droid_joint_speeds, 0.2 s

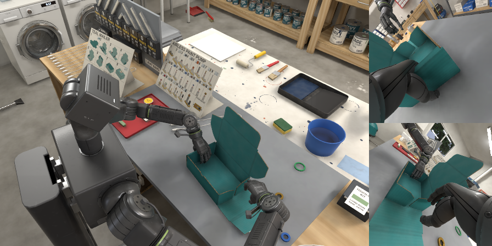R joints 44 55 -51 90 111 -53 -61, 527 -197 123, 10 29 -95, 31 90 31, 36, tips 13 15 104, 17 64 105, 4 63 105, -11 64 103, -23 66 92. L joints 49 38 -65 82 90 -59 -59, 507 120 18, 1 1 -100, -5 100 0, 26, tips 13 -20 104, 18 -58 105, 3 -58 105, -10 -59 102, -23 -61 92. Torso joints 789. Base. Camera 9 -597 1089, 36 63 -69, 86 -51 0

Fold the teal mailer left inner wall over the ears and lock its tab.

[0.00, 0.00, 0.00, 0.00, 0.00, 0.00, 0.00, 0.55, 0.000, 0.000, 0.000, 0.000, 0.000, 0.000, 0.000, 0.000, 0.000, 0.000, 0.000, 0.000, 0.000, 0.000, 0.000, 0.00, 0.00, 0.00, 0.01, 0.00, 0.00, 0.01, 0.70, 0.000, -0.010, 0.000, 0.000, 0.013, 0.000, 0.000, 0.013, 0.000, 0.000, 0.010, 0.000, -0.001, 0.013, 0.000, 0.000, 0.000, 0.000, 0.00]
